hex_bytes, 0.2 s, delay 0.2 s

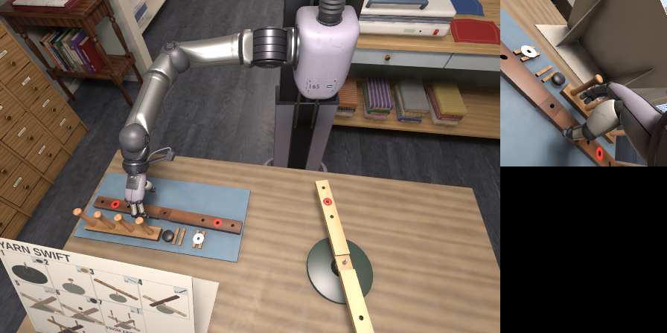R -322 679 341, 0 100 0, -20 0 -98, 58, tips 13 4 104, 20 74 106, 5 74 105, -9 34 55. Base. Camera 756, -4 83 56, 100 5 0

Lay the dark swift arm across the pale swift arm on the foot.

8087E190980180381D477800800800800800800800800800800800800800800800
